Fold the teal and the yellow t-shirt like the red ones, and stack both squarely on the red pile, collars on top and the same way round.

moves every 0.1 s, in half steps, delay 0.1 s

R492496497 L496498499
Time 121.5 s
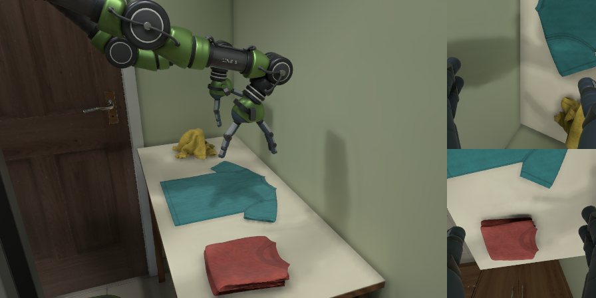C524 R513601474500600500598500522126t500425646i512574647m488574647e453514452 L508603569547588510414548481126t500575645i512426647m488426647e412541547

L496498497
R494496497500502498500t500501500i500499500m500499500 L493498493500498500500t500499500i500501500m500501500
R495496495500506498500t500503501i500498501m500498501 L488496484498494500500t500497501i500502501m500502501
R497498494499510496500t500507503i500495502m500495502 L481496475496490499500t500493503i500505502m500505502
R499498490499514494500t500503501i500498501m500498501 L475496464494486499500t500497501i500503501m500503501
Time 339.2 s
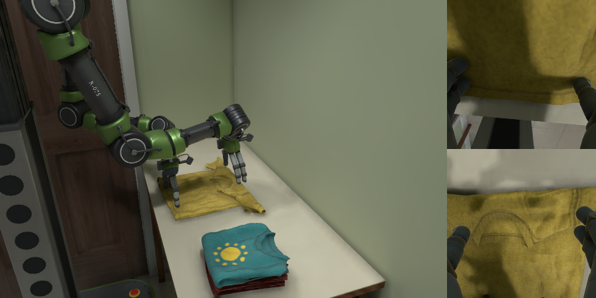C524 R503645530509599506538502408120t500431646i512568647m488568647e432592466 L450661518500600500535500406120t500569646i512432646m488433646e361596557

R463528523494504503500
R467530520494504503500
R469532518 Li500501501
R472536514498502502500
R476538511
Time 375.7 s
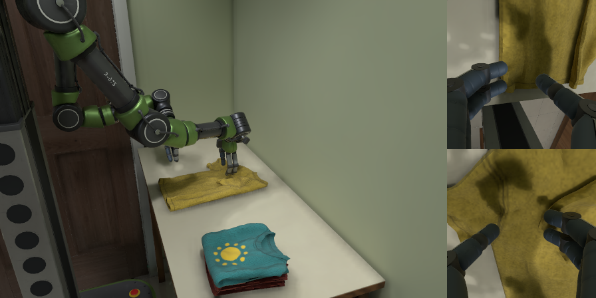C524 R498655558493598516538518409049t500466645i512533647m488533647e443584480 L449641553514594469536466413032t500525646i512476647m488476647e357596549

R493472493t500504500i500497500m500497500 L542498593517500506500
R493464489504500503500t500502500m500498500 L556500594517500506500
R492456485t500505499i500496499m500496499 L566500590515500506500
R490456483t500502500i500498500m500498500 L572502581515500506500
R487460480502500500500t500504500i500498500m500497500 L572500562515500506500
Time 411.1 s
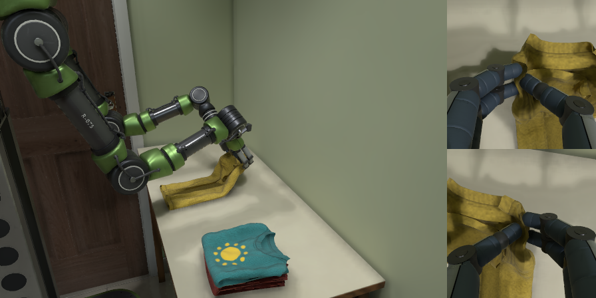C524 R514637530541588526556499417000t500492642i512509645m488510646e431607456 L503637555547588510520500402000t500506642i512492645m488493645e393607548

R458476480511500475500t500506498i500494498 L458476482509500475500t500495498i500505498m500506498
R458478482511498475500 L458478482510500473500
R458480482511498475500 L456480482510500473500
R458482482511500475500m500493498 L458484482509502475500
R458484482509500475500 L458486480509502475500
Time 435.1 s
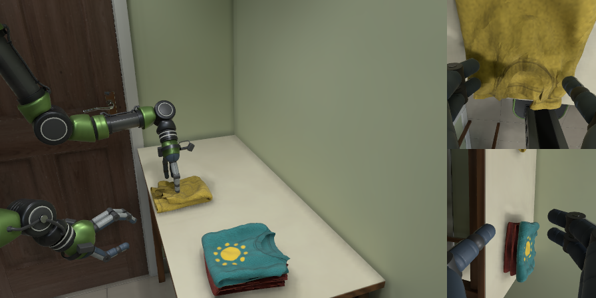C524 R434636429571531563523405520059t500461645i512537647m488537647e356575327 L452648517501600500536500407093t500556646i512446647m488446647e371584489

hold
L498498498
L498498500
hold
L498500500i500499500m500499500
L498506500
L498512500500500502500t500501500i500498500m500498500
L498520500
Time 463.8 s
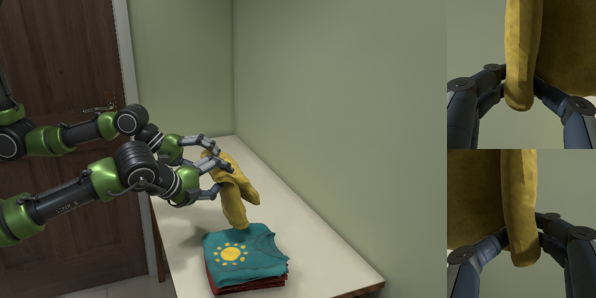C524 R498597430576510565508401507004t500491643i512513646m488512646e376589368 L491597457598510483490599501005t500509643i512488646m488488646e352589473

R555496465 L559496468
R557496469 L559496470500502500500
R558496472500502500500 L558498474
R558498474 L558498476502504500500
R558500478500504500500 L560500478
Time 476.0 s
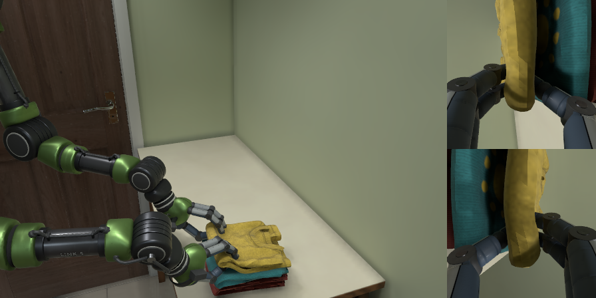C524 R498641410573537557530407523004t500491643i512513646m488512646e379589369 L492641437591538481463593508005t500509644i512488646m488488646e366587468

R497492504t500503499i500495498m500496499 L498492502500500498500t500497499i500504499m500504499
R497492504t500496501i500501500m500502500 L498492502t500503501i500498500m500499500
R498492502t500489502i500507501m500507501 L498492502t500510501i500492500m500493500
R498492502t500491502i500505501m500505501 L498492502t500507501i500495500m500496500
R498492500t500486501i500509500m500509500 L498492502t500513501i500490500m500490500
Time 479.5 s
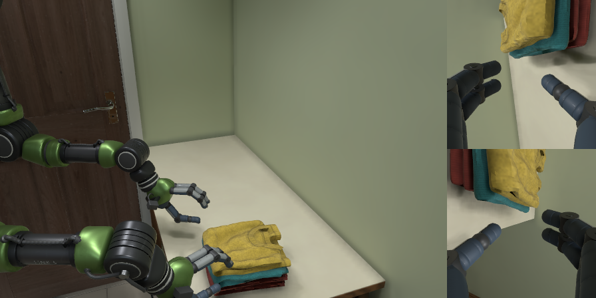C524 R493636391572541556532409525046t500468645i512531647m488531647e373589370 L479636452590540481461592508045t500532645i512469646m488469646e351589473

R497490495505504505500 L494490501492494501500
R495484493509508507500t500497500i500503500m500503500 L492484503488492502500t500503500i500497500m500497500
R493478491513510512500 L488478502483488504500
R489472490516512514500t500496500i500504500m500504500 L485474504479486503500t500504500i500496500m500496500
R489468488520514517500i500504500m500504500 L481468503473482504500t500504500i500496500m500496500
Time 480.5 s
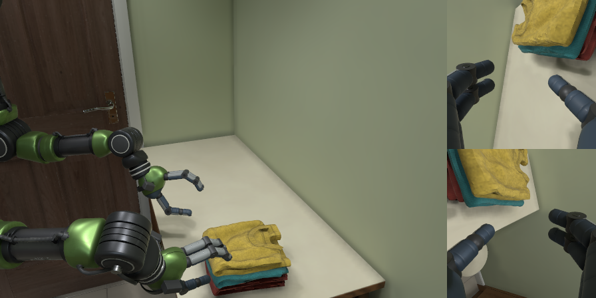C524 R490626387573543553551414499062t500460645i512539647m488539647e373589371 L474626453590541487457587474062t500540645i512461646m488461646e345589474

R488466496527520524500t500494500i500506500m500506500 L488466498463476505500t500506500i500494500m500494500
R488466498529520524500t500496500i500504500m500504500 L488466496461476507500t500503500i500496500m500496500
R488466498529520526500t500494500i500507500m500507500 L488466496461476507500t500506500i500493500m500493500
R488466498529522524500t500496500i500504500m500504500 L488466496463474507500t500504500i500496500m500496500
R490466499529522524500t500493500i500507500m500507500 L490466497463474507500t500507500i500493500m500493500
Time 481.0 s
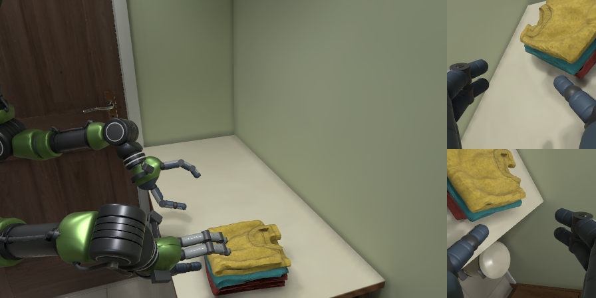C524 R488619387573546551564428473076t500453646i512546647m488546647e374589371 L472619453590542492461573444076t500547645i512454647m488454646e343589474

R490466501529522524500t500496500i500504500m500504500 L490468497461474507500t500504500i500496500m500496500
R490466501531522524500t500493500i500507500m500507500 L490466497461474505500t500507500i500493500m500493500
R490468501529520524500t500496500i500504500m500504500 L490468497461474505500t500504500i500496500m500496500
R490468501529520526500t500493500i500507500m500507500 L490468497461474505500t500507500i500493500m500493500
R490468501529520526500t500496500 L491470495461474507500t500504500i500496500m500496500
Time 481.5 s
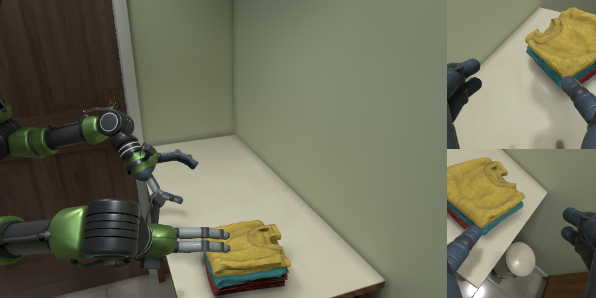C524 R486612386573549548569449448093t500444646i512554647m488554647e375589371 L470612452589545498472551419093t500555646i512446647m488446647e340589474

R490468501529522524500t500493500i500507500m500507500 L493468495463476507500t500507500i500492500m500493500
R490470503529522524500t500496500 L493470493463476507500t500504500i500496500m500496500
R491472505531522524500t500493500i500507500m500507500 L493470493461474505500t500507500i500493500m500492500
R491472505531522524500 L493472493461474505500t500504500i500496500m500495500
R491472505529522524500t500493500i500507500m500507500 L495472493461474507500t500507500i500493500m500493500
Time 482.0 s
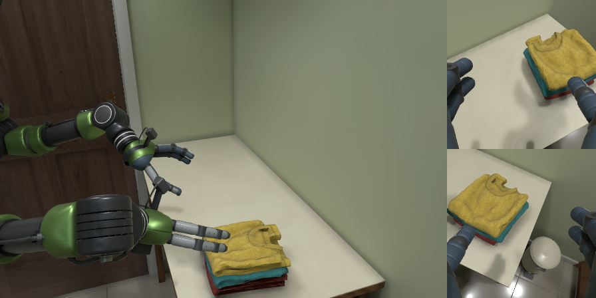C524 R484606387571552548566476429110t500436646i512563647m488563647e375589371 L469606451587550501487524404109t500564646i512438647m488438647e338589475

R491472505529522524500 L495472491463476507500t500504500m500496500
R493476505525520522500t500495500i500505500m500505500 L497474492467478506500t500506500i500494500m500495500
R493478505524518519500t500496500i500504500m500504500 L497478492469480504500t500504500m500496500
R493482505520514517500t500497500 L499482492475484503500t500504500i500497500m500496500
R493486505516510512500t500498500i500502500m500502500 L499486494479486503500i500498500
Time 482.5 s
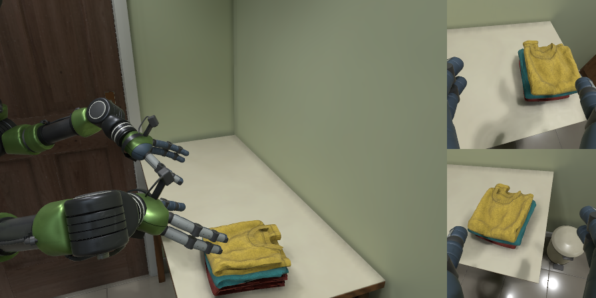C524 R483600388569555547555503417126t500427646i512572647m488572647e374589372 L468600449584554502505497400126t500573646i512428647m488428647e337589475

R495490503511508510500 L499490496486490502500
L498492498490494501500
R498496502504502503500
hold
hold
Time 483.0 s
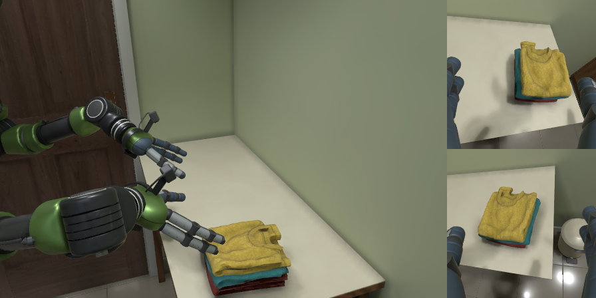C524 R483598389568556548550513414126t500425646i512574647m488574647e374589372 L469598448583556502512486402126t500575646i512426647m488426647e337589475

hold
hold
R496498499
hold
hold
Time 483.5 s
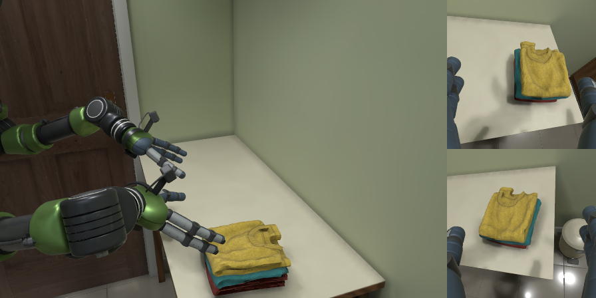C524 R483598389568556548550514414126t500425646i512574647m488574647e374589372 L469598448583556502512486402126t500575646i512426647m488426647e337589475

hold
hold
hold
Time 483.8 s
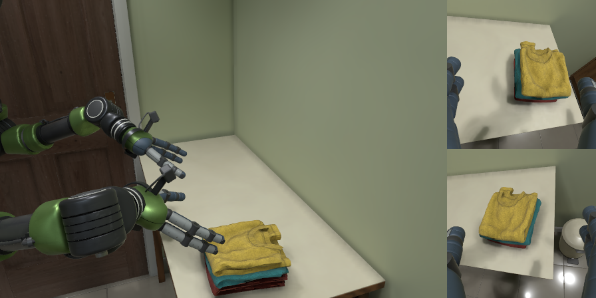C524 R483598389568556548550514414126t500425646i512574647m488574647e374589372 L469598448583556502512486402126t500575646i512426647m488426647e337589475

hold
R498498500
done
